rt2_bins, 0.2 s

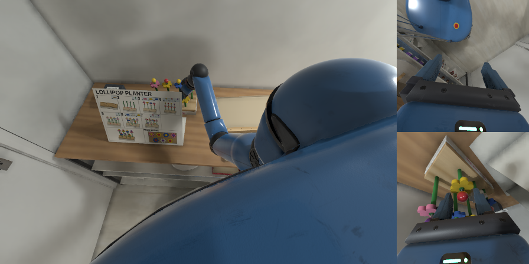R 628 -326 143, 42 15 -89, -29 96 3, 50. L 137 215 44, 0 0 -100, 0 100 0, 94. Base. Camera 85 -38 794, 41 -29 -87, -58 -82 0

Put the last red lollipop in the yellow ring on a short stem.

0 128 128 130 128 128 128 120 128 128 128 128 128 128 0 128 128 128
